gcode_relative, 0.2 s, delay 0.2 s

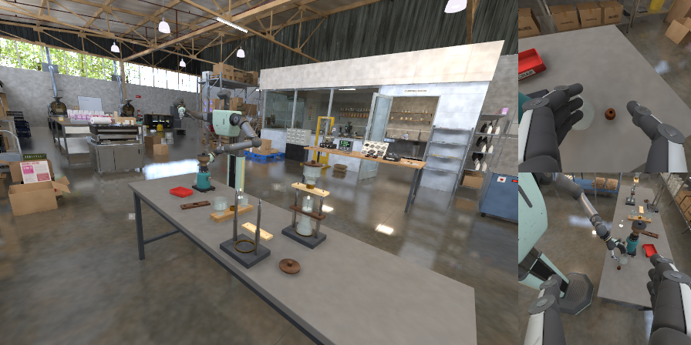R 420 -162 568, -10 80 -59, 98 20 11, 126, tips 0 -75 145, 23 74 147, 0 74 147, -23 74 147. L 510 185 154, 71 -34 -61, -44 -90 -2, 65, tips 0 43 145, 23 -40 146, 0 -40 146, -23 -40 146. Base. Camera 1629 1894 640, -73 -63 -25, -67 74 7

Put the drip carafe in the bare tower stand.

T2 G91 G1 X-3.1 Y3.7 Z-3.4 A-0.4 B-1.6 C8.2 S65.6
